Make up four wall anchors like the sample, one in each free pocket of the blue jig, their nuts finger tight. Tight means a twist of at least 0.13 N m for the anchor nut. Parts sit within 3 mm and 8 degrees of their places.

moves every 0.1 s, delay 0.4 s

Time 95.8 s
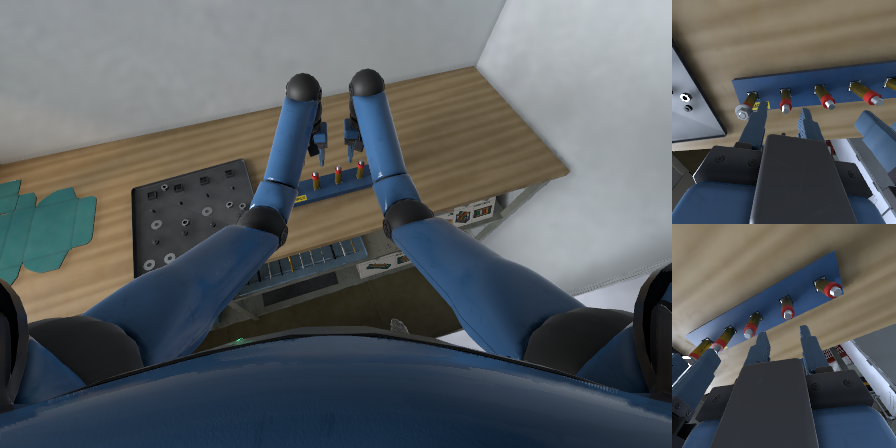C562 R519656390500600500600500501045e538619316 L484656386500600500600500501045e465620312

B498515521
B497525536
B495534549
B493541559
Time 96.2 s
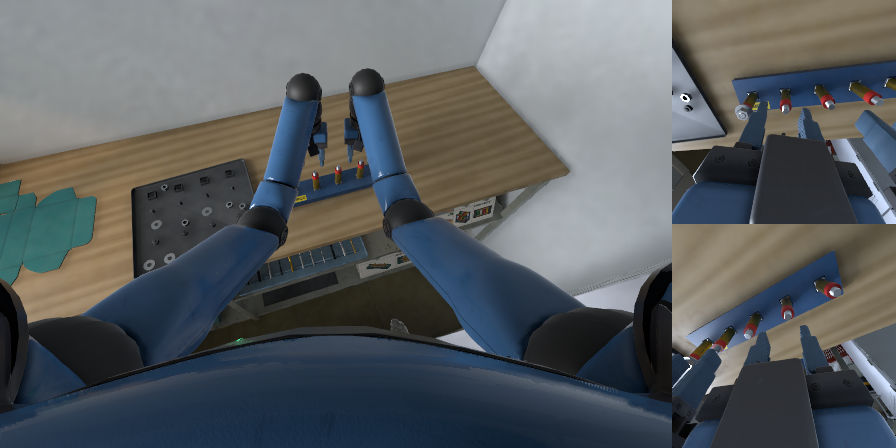C562 R519656390500600500600500501045e537619316 L484656386500600500600500501045e464620312

B492546566
B491548569
B491547569
B492544566
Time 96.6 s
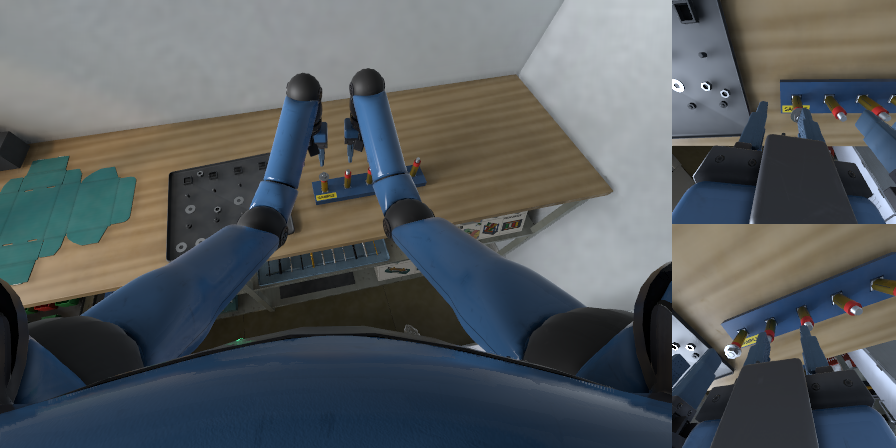C562 R519656390500600500600500501045e538618315 L484656386500600500600500501045e464620312

B493540560
B494534549
B496525536
B498514522
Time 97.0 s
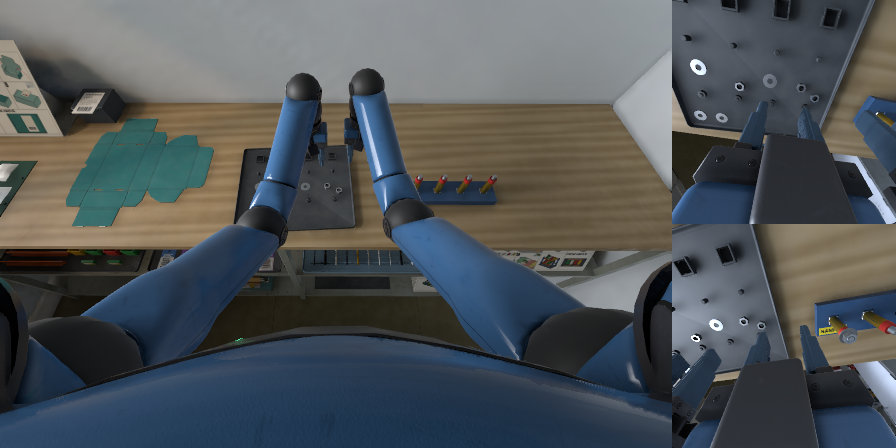C562 R520656390501600500600499501045e539618316 L485656386500600500600500501045e465620312

hold
hold
hold
hold
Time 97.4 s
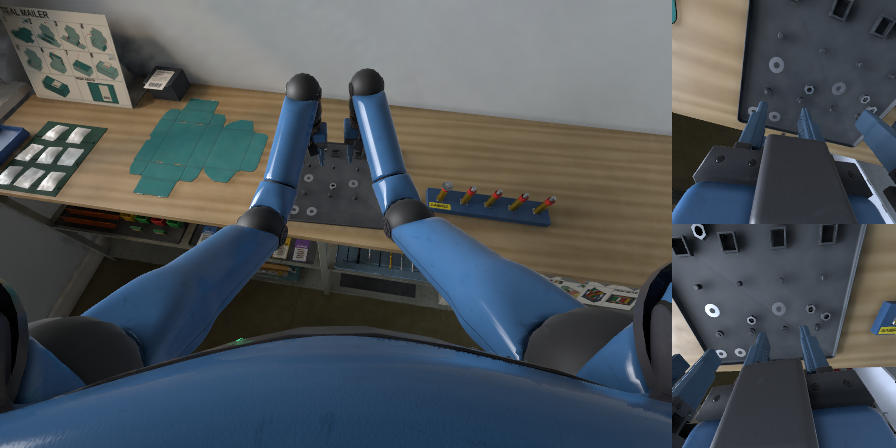C562 R520656390501600500600499501045e540618316 L485656386501600500600499501045e467620313

hold
hold
hold
hold
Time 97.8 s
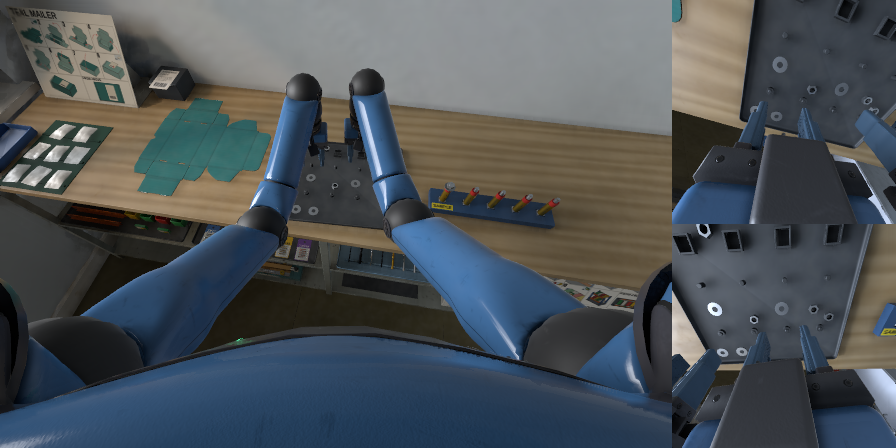C562 R519656390500600500600500501045e537618315 L484656386500600500600500501045e463620312

hold
hold
R499503500 L499504496
R499508499 L499509491
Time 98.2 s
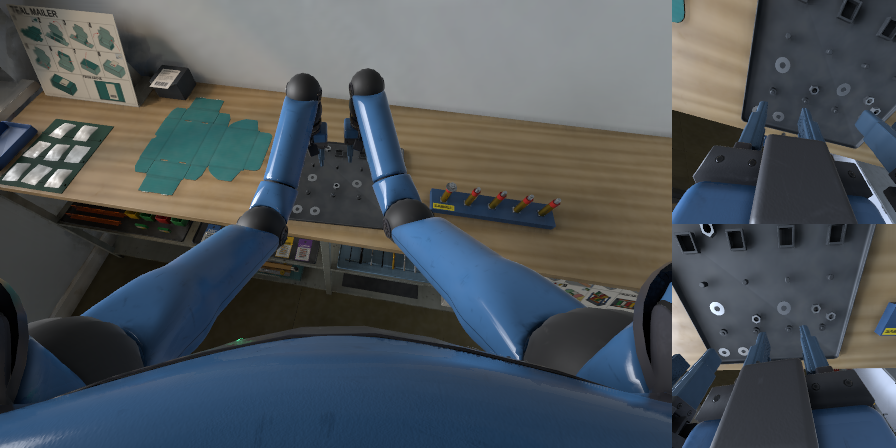C562 R519656390500600500600500501045e538619316 L484656386500600500600500501045e465620313

R499516499 L500517482
R500524500 L501524475
R501532499 L500531471
R500535499 L500533469
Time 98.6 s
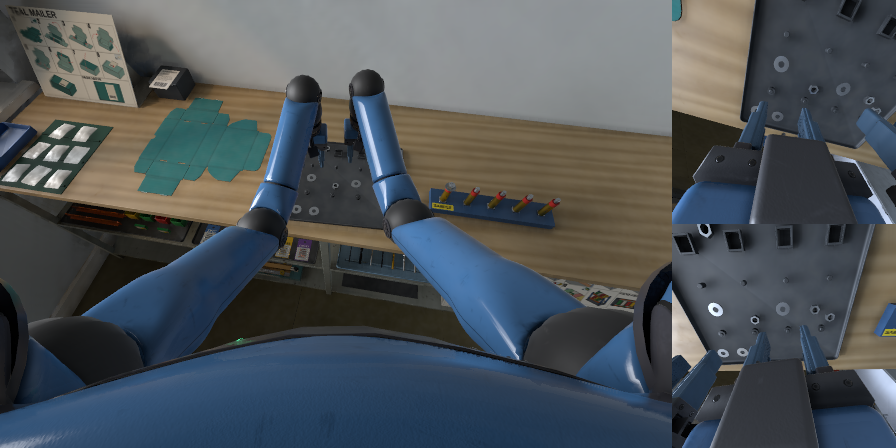C562 R519657390500600500600500501045e538619315 L484657385500600500600500501045e465621312

R500532500 L500531470
R500526500 L500527473
R500518500 L500520481
R500511500 L500512488
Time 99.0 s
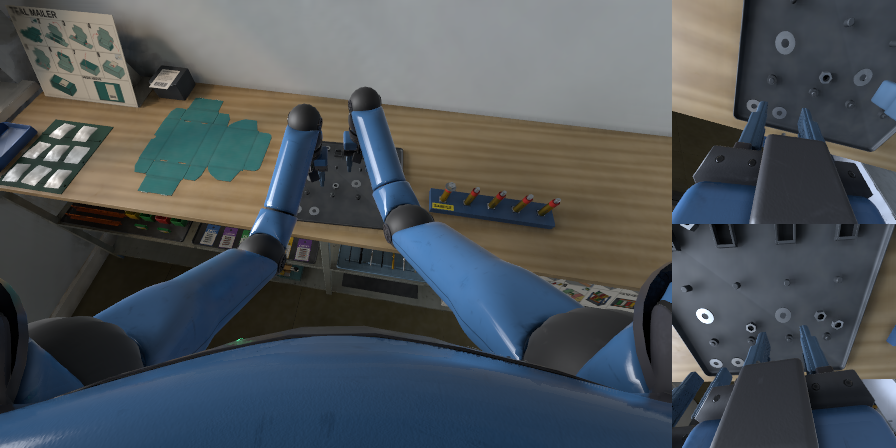C562 R519671390500600500600500501045e538621313 L484670372500600500600500501045e462633298

R500505500 L500505495
hold
hold
hold
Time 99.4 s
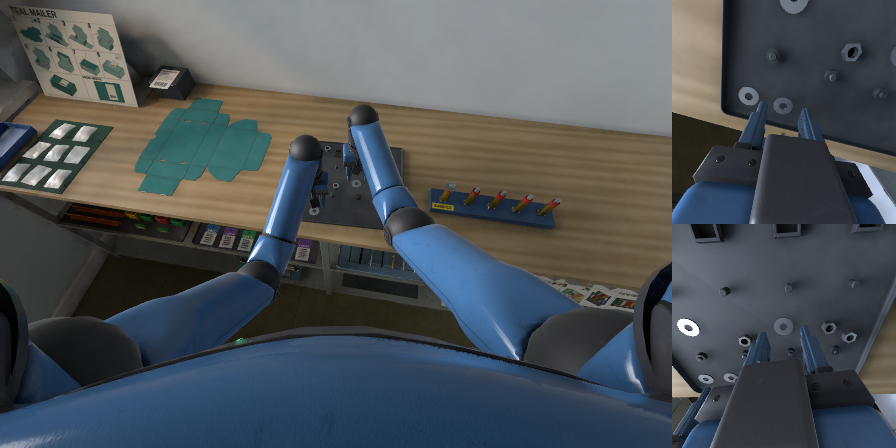C562 R519680390500600500600500501045e539622313 L484679364500600500600500501045e461639289

hold
hold
L500500499
R499500500
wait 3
R500506499 L500506500
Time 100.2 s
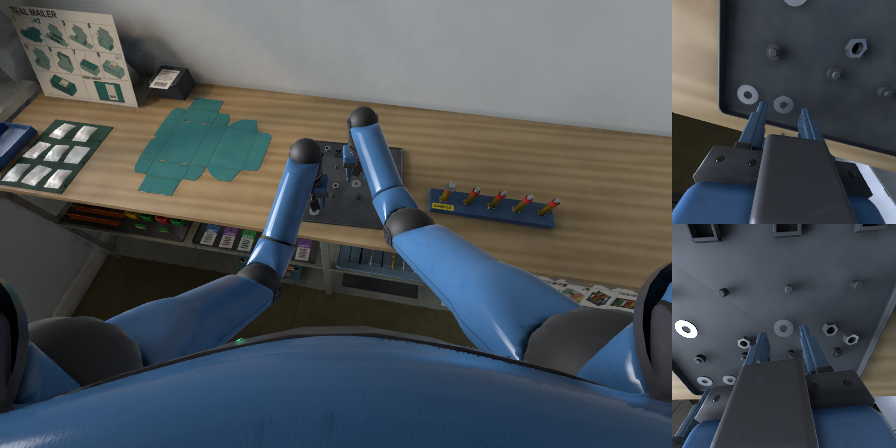C562 R519680390500600500600500501045e539622313 L484680363500600500600500501045e461639289

R499513499 L500513500
R499516499 L500516499
R500514500 L500515500
R500508500 L500509500
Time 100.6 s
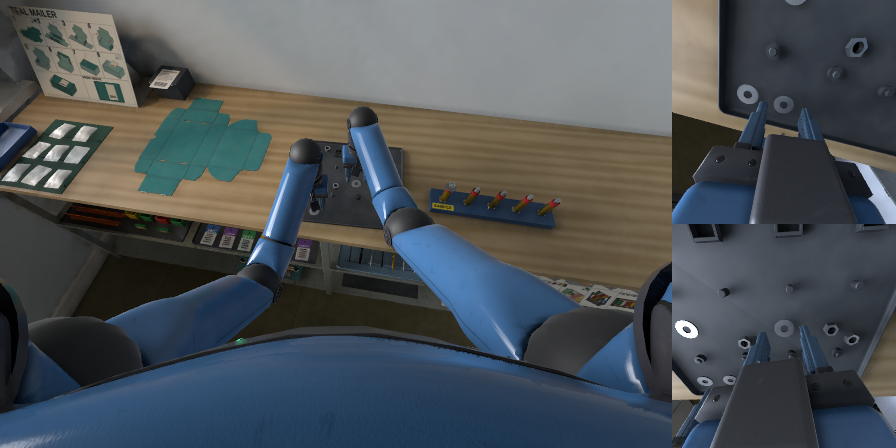C562 R519681390500600500600500501045e539622313 L484681363500600500600500501045e461639289

hold
R500500500
hold
R500500500500500500460 L500501500500500500460
